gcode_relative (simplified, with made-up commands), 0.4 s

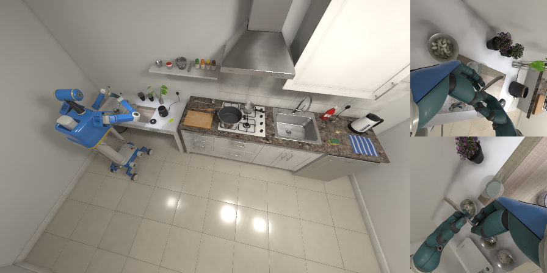R 549 79 200, 14 96 -25, 43 -29 -86, 0, tips 15 39 124, 24 53 125, 6 53 125. L 581 86 217, -11 -99 -8, -47 -2 88, 11, tips 15 -35 124, 24 -60 125, 6 -60 125. Base. Camera -448 -1580 1569, 50 19 -85, 33 -94 -2

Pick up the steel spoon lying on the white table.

T2 G91 G1 X-1.0 Y-1.6 Z0.5 A0.0 B0.0 C0.0 S4.3
T2 M100 (thumb) 0.2 -5.8 -0.3
T2 M100 (index) -0.2 4.5 -0.1
T2 M100 (middle) 0.0 5.4 -0.2
